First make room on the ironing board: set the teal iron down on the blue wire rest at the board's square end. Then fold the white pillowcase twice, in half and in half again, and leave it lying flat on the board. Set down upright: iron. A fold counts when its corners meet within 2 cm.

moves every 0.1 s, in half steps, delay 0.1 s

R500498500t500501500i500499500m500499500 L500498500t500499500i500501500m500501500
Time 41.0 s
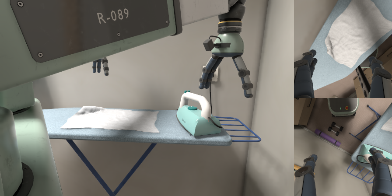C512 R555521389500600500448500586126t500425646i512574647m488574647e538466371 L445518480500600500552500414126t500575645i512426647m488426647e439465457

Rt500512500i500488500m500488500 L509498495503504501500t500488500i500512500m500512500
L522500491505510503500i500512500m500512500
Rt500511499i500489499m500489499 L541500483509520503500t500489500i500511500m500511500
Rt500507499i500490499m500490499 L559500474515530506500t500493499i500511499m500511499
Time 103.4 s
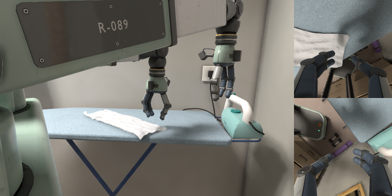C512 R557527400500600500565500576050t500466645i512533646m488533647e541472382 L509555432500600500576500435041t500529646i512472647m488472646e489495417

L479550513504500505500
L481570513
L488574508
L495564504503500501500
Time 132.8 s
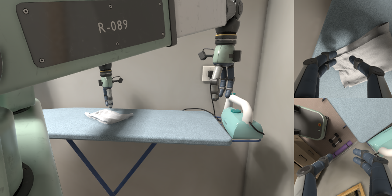C512 R557527400500600500565500576050t500466645i512533646m488533647e541472382 L451562497509600502532499405030t500524645i512477647m488476647e439500472

L509516501t500510501i500490500m500491500
L513524502t500509500
L513526502503500501500
L511524501
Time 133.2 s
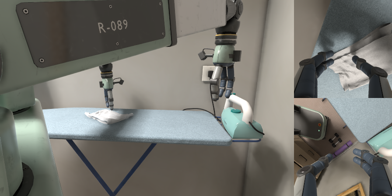C512 R557527400500600500565500576050t500466645i512533646m488533647e541472382 L452565498508600502532499405048t500533646i512468647m488468647e441503472

L506522498t500501500
L504518499500500500500
L502514499
hold
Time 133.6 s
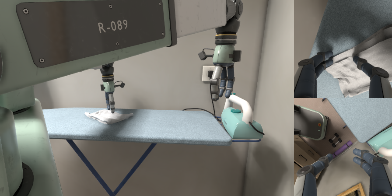C512 R557527400500600500565500576050t500466645i512533646m488533647e541472382 L453568498508600503532500405050t500534646i512467647m488467647e442505472

hold
L499502498m500499500
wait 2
L503500497499492498500t500507500i500494500m500492500
L507500496497484499500t500509500m500491500
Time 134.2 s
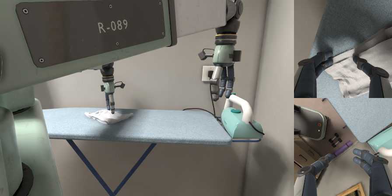C512 R557527400500600500565500576050t500466645i512533646m488533647e541472382 L453569498508600502532500405050t500534646i512467647m488467647e442506472

L511500494497478499500t500509500m500491500
L511500494498476501500t500507500m500493500
L510498497500478500500m500494500
L506498498500482500500t500502499
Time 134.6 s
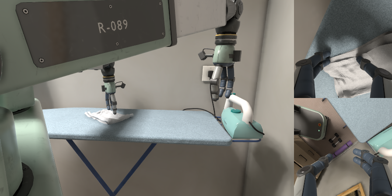C512 R557527400500600500565500576050t500466645i512533646m488533647e541472382 L455569497508600502542499409066t500543646i512462647m488459646e443506471

Lt500497499i500503499m500502500
Lt500489499i500507499m500509500
Lt500483498i500512498m500514499
L502500499500498500500t500484498i500511498m500514498
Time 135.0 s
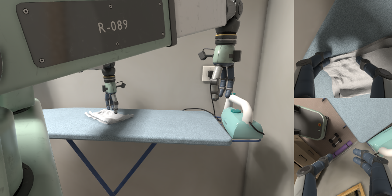C512 R557527400500600500565500576050t500466645i512533646m488533647e541472382 L455569497508600503548499412057t500538645i512466646m488462646e443506471

Lt500491499i500508499m500510499
Li500505500m500506500
L500498500t500500501i500503501
Lm500502501
hold
